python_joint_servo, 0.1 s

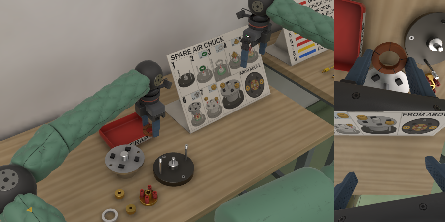R joints 18 110 1 103 113 -104 13, 532 -681 245, 0 0 -100, 0 -100 0, 110. L joints 108 4 -88 92 108 -93 -15, 641 -260 124, -1 0 -100, -97 24 1, 53. Torso joints 447. Camera -40 418 986, 52 -57 -64, -75 -67 -1
right.servo_j([0.319, 1.916, 0.019, 1.803, 1.979, -1.817, 0.232])
right.gripper.move(0.110)
left.servo_j([1.876, 0.070, -1.528, 1.601, 1.878, -1.620, -0.267])
left.gripper.move(0.053)
torso.move(0.447)

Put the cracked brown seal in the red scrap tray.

right.servo_j([0.321, 1.915, 0.017, 1.805, 1.978, -1.817, 0.232])
left.servo_j([1.855, 0.050, -1.546, 1.491, 1.845, -1.627, -0.360])
left.gripper.move(0.050)
